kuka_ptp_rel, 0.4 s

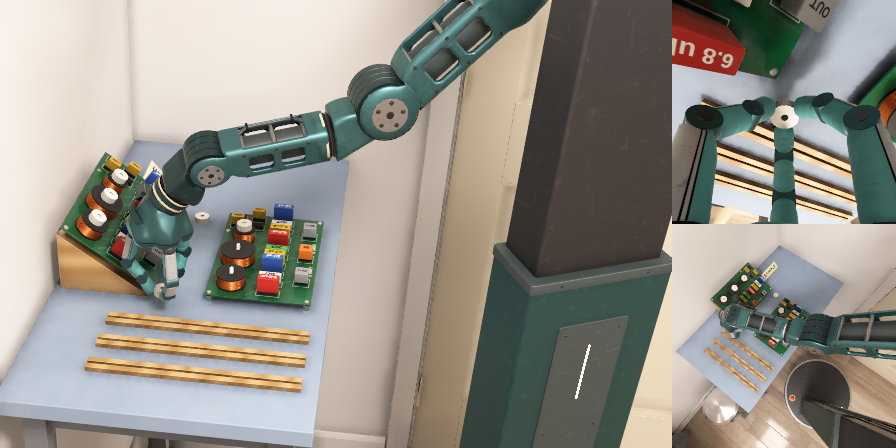R joints -81 36 43 -16 -41 -156, 184 538 36, 0 0 -100, -42 -91 0, 19, tips 0 -17 152, 16 9 151, -15 9 152. Torso joints 822. Base. Camera -1089 795 949, 79 -33 -52, -35 -93 7

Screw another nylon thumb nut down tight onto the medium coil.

PTP_REL {A1 1.28, A2 -11.85, A3 28.14, A4 1.98, A5 -16.48, A6 -2.83}
GRIP(4.2)
